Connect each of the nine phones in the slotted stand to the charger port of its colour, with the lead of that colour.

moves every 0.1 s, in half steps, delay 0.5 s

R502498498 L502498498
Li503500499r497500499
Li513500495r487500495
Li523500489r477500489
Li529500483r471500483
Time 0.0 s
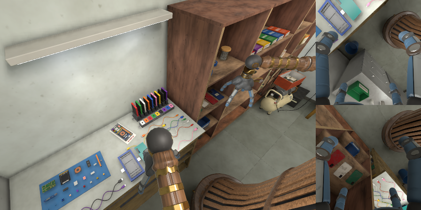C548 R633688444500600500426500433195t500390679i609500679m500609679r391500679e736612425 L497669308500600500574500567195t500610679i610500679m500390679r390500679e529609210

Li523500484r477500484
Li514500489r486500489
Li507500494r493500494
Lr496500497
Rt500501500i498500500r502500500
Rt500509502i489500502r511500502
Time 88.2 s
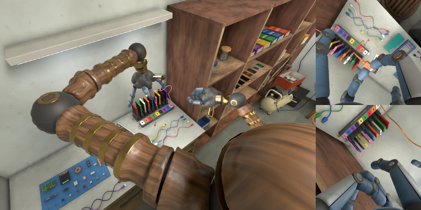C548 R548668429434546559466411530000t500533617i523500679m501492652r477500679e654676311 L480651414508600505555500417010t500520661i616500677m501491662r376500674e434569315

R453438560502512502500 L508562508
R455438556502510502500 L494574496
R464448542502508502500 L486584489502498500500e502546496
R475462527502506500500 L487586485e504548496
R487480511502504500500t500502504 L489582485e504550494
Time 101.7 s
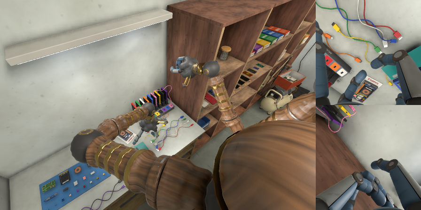C548 R524635462446542573475409534000t500532617i523500679m501492652r477500679e611677352 L480728396498599511566510426023t500522662i642500661m500479662r357500660e439608307

L517550481480500497500i501500499e525524531
L511528488488500497500e517514521
hold
hold
Rt500502504
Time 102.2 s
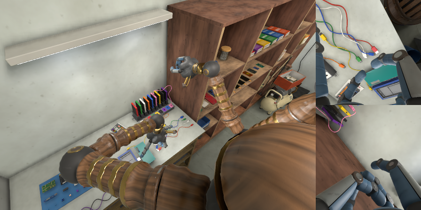C548 R524635462446542573475409534000t500533617i523500679m501492651r477500679e610677352 L492730377498600510572508432024t500522662i646500658m500478663r357500660e436613297

hold
Rt500502505
hold
L502500502
hold
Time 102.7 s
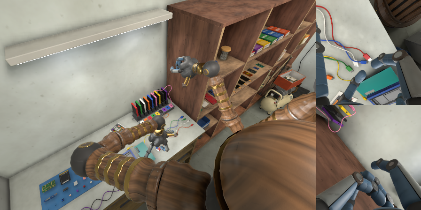C548 R524635462446542573475409534000t500533617i523500679m501492652r477500679e610677352 L494737374500600500572500431024t500522662i645500659m500478663r357500660e440616301

hold
hold
L504504500500492502500
Rt500502504 L506512502500482502500
L508522504500474500500
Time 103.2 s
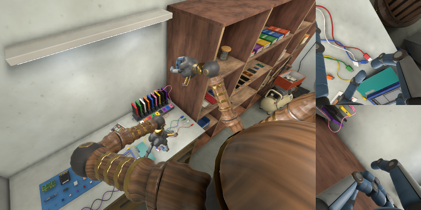C548 R524635462446542573475409534000t500533616i523500679m501492651r477500679e610677352 L494737374500600500572500431024t500522662i645500659m500478663r357500660e440616301

Rt500502505 L510528506500466500500
L510528506500464500500
L510528504502468500500e520532499
L508530502502476502500
L504530500500486502500
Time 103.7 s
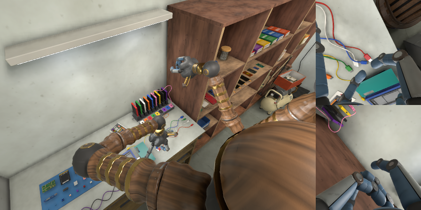C548 R524635462446542573475409534000t500533617i523500679m501492651r477500679e610677352 L494739375499600500577500436024t500522662i645500659m500478663r357500660e441618301

L504522500500494500500
L502514500
Rt500502504 L502508498
L502504496
Rt500502505 L504502494
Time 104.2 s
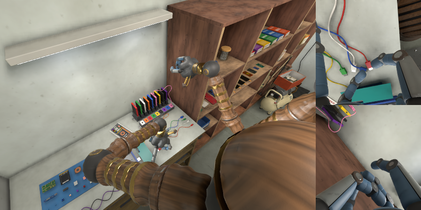C548 R524635462446542573475409534000t500533616i523500679m501492651r477500679e610677352 L496747376500600500592500461024t500522662i645500659m500478663r357500660e446627300

L506500492500502500500m500498501
L513500485500506500500m500498502
L519500479500510500500e496496500
L521500475500510500500m500498501e496496500
L521498475500510500500e498498498
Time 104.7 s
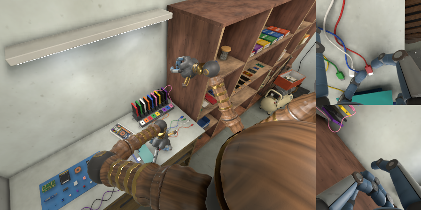C548 R524635462446542573475409534000t500533617i523500679m501492651r477500679e610677352 L497751376500600499593500464023t500522662i645500659m500479662r357500660e448630300

L523498475500510500500e498500496
Rt500502504 L519500477500510500500m500501499e498500498
L511500480e498498498
Rt500502505 L501500486500504500500m500501500
L492502492
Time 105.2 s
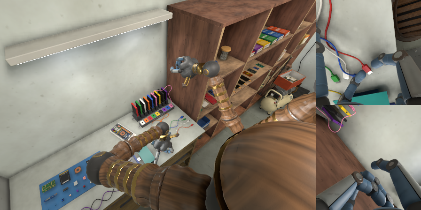C548 R524635462446542573475409534000t500533617i523500679m501492651r477500679e610677352 L500751372499600500591500458025t500522662i645500659m500477663r357500660e447630299

L488502495
L490500498
hold
hold
hold
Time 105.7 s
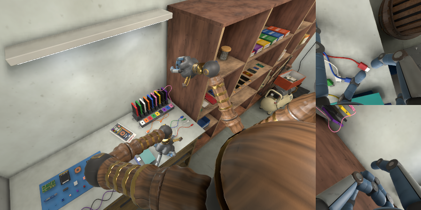C548 R524635462446542573475409534000t500533617i523500679m501492651r477500679e610677352 L503751367499600500588501452025t500522663i645500659m500477663r357500660e446629297

Rt500502504
hold
Rt500502505 L504498498
hold
hold
hold
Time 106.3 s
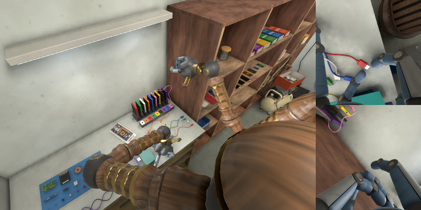C548 R524635462446542573475409534000t500533617i523500679m501492651r477500679e610677352 L501752367499600500587500451025t500522663i645500659m500478663r357500660e446629296

L502486500500498500500
L504474502500494500500
L504476508500486500500
Rt500502504 L505484512500480500500
L505496512500482500500
Rt500502505 L506510508500486500500
L504520504500492500500e512512509
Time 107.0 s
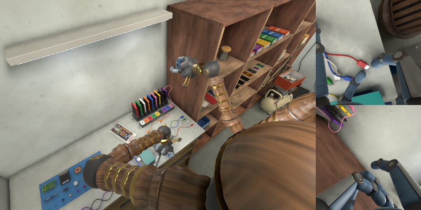C548 R524635462446542573475409534000t500533617i523500679m501492651r477500679e610677352 L502751367500600500588500452025t500522663i645500659m500478663r357500660e445629296

L502522500e510508510
L502518500
L502514498
hold
L502502498
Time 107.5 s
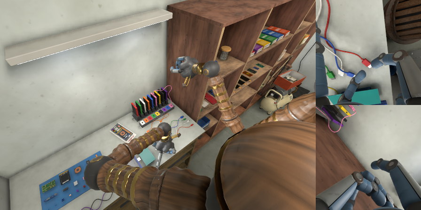C548 R524635462446542573475409534000t500533617i523500679m501492651r477500679e610677352 L503748369500600500594500465025t500522663i645500659m500478663r357500660e447631295

Rt500502504
hold
Rt500502505 Lt500498501i501500499m500502501r497500497
Lt500496501m500504501
hold
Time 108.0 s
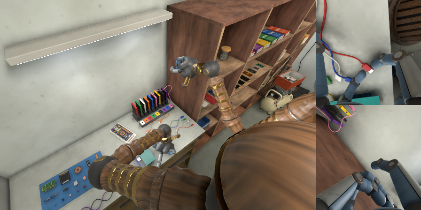C548 R524635462446542573475409534000t500532617i523500679m501492652r477500679e610677352 L503753370500600500594500466024t500522662i645500659m500478662r357500660e448633296

Lt500495500m500505500
Lt500495500m500505500
Lt500495500m500505500
Lt500498498m500504497r497500497
Rt500502504 Lt500492494i498500501m500514491r500500499
Lt500486489i495500504m500522483r504500503
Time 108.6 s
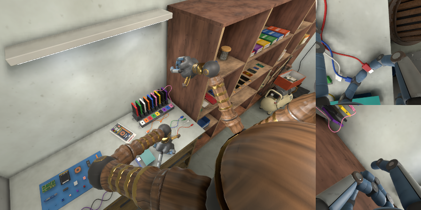C548 R524635462446542573475409534000t500533616i523500679m501492651r477500679e610677352 L503753370500600500594500466017t500518663i644500659m500482663r358500661e448633296

Rt500502505 Lt500485489i492500507m500523482r506500505
Li493500506r506500504
Li492500506r504500503
Li492500506r504500502
Lr506500504
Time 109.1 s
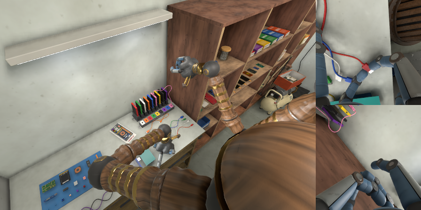C548 R524635462446542573475409534000t500533617i523500679m501492651r477500679e610677352 L503753370500600500594500466010t500515662i642500662m500485662r360500663e448633296

Li493500505r504500503
Lr506500503
Rt500502504 Lr503500502
Lr501500500
Rt500502505 Lr503499502
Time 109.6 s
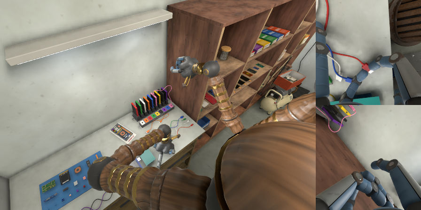C548 R524635462446542573475409534000t500533617i523500679m501492651r477500679e610677352 L503753370500600501594500466010t500514662i636500666m500485662r370500670e448633296

L500500496r503499501
L502488498i493500505r504499502
L504472500498502502500
L504450502502504500500r505500502e484474503
L504430504504506498500e474464499
L504412504506510496500e466454494
Rt500502504 L502402504506514494500r504500502e462448490
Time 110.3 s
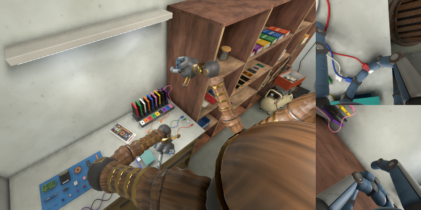C548 R524635462446542573475409534000t500533617i523500679m501492651r477500679e610677352 L503753370500600501594500467010t500514662i636500666m500485662r374500673e448633295

L500396504508516494500e463444486
Rt500502505 L500394504508518494500e465442484
L500392504508518494500e467438486
R504502496 L500392504508516494500e469438485
R507514482500496500500 L500394504508516494500e471440485
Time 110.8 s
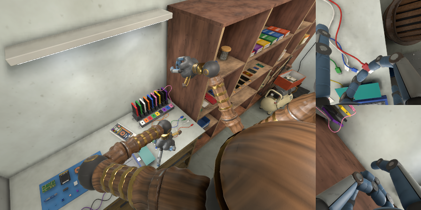C548 R524635462446542573475409534000t500533617i523500679m501492652r477500679e610677352 L504737371502600505592500462010t500514662i629500671m500485662r381500676e442625294

R512526466500492500500 L500394506508518494500e473440483
R520544447500488500500 L502396504508516494500e477442483
R527556433498484500500 L502402504508514494500e481444485
R529564425498484500500t500502504 L502418502504510496500e484456489
R527564425500484500500 L502434502502506498500e490464498
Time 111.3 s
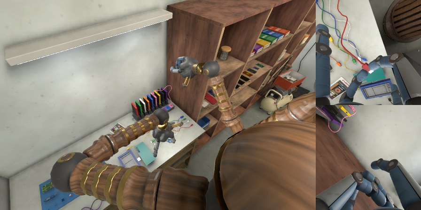C548 R524635462446542573475409534000t500533616i523500679m501492651r477500679e611677351 L503711373507599512586500449010t500514662i629500671m500485662r384500677e432609289

R525566427500482498500t500502505 L502450502e494472502
R525568429498482498500 L502460502e496480502
R527568427498482500500 L502470500e498486502
R527566425498482500500 L502476500e496486500
R527564425498482500500 L502480498e498486502
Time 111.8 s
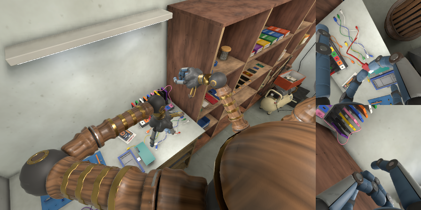C548 R528648447438543566471410532000t500533617i523500679m501492651r477500679e627680337 L503682374514597518577501437010t500514662i629500671m500485662r384500677e426594284

R527564427500482498500 L502482498
R527566427500484498500 L502482500
R525566427498484500500t500502504 L502482500
R525566427498482500500 L502480498
R525566427498482500500t500502505 L502480498
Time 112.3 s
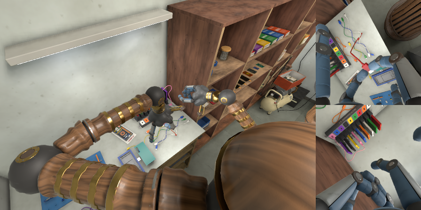C548 R535667426429544555465410527000t500533616i523500679m501492651r477500679e649677316 L503671375514597518577501436010t500514662i629500671m500485662r384500677e425588284

R525566427498482498500 L502480500
R519564427500484498500 L504480500
R501562432500488500500 L504470498
R479560437498490500500 L502458498e496474500
R455556442 L500446500e496464502
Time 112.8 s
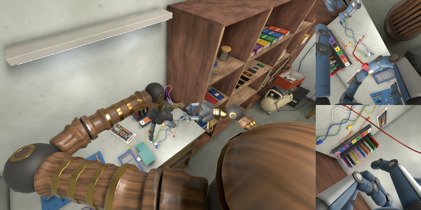C548 R541685406422545542460411521000t500533617i523500679m501492651r477500679e670668303 L503666374515597518577500436010t500514662i629500671m500485662r384500677e424585284

R442552449 L500440500e496460502
R448540460t500502504 L502448498
R463526470 L502462498
R483512483t500502505 L504478498
R496504494
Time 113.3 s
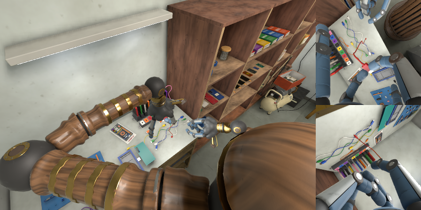C548 R543703386417547532457411517000t500533617i523500679m501492651r477500679e683661301 L503659374514597518577501436010t500514662i629500671m500485662r384500677e424580285

hold
hold
hold
hold
R504500498
